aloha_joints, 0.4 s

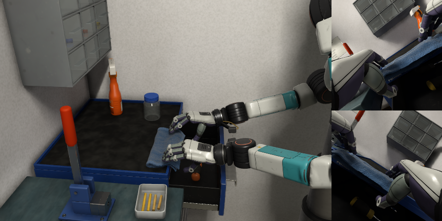R joints 18 0 -54 66 -42 2 63, 458 231 162, 35 57 -74, 54 53 66, 70, tips 15 5 122, 21 90 123, 4 90 123, -13 91 120, -28 91 104. L joints -30 13 -2 105 -80 -38 106, 359 351 161, 58 32 -75, -58 -48 -66, 70, tips 15 -5 122, 21 -90 123, 4 -90 123, -12 -91 120, -27 -91 104. Torso joints 596. Camera -232 933 765, 66 -60 -45, -68 -73 -2
[-0.515, 0.226, -0.032, 1.833, -1.400, -0.668, 1.847, 0.75, 0.015, -0.005, 0.122, 0.021, -0.090, 0.123, 0.004, -0.090, 0.123, -0.012, -0.091, 0.120, -0.027, -0.091, 0.104, 0.318, -0.007, -0.950, 1.149, -0.731, 0.042, 1.103, 0.75, 0.015, 0.005, 0.122, 0.021, 0.090, 0.123, 0.004, 0.090, 0.123, -0.013, 0.091, 0.120, -0.028, 0.091, 0.104, 0.596]

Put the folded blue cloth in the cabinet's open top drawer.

[-0.446, 0.229, 0.003, 1.749, -1.454, -0.626, 1.904, 0.76, 0.015, -0.005, 0.122, 0.021, -0.090, 0.123, 0.004, -0.091, 0.123, -0.012, -0.091, 0.119, -0.027, -0.091, 0.104, 0.341, -0.133, -0.825, 0.962, -0.706, 0.166, 0.960, 0.75, 0.015, 0.004, 0.122, 0.021, 0.090, 0.123, 0.004, 0.090, 0.123, -0.013, 0.090, 0.120, -0.028, 0.090, 0.104, 0.596]
